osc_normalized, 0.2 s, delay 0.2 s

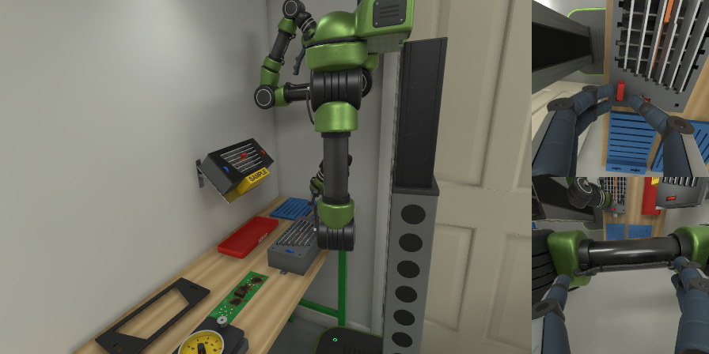R 253 -230 1513, 0 0 -100, 100 0 0, 126, tips 0 -75 146, 12 74 147, -12 74 147. L 187 -65 966, -3 0 -100, 99 -11 -3, 18, tips 0 18 145, 12 -17 146, -12 -17 146. Base. Camera -54 969 1471, 40 -86 -31, -92 -40 -7

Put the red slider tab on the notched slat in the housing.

[0.000, 0.000, 0.000, 0.000, 0.000, 0.000, -1.00, 0.000, 0.000, 0.000, 0.000, 0.000, 0.000, 0.000, 0.000, 0.000, 0.000, -0.001, -0.067, 0.000, 0.000, -0.007, 0.71, 0.000, 0.000, 0.000, 0.000, 0.000, 0.000, 0.000, 0.000, 0.000, 0.000, 0.000, 0.000]
